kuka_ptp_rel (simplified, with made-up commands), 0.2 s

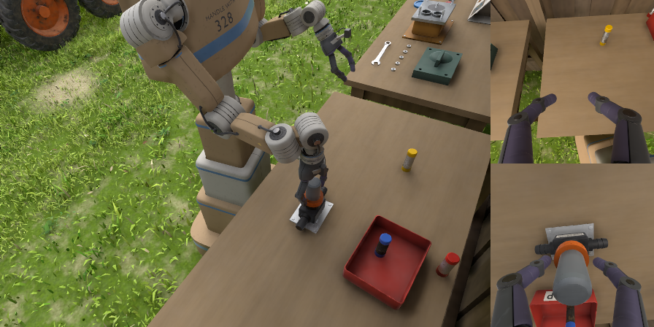R joints 26 -5 21 80 -54 -105 -36, 432 -288 952, 6 0 -100, 33 94 2, 66, tips 0 -42 145, 0 41 147. L joints -3 2 -15 125 7 -83 86, 417 194 1041, 61 -13 -78, -21 -98 0, 50, tips 0 33 146, 0 -33 146. Torso joints 688. Base. Camera 556 -841 1711, -35 58 -74, 91 40 -11

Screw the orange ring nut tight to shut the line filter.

R: PTP_REL {A1 2.09, A2 0.12, A3 2.64, A4 -3.83, A5 -8.94, A6 -0.40, A7 -16.58}
R: GRIP(67.0)
L: GRIP(50.0)
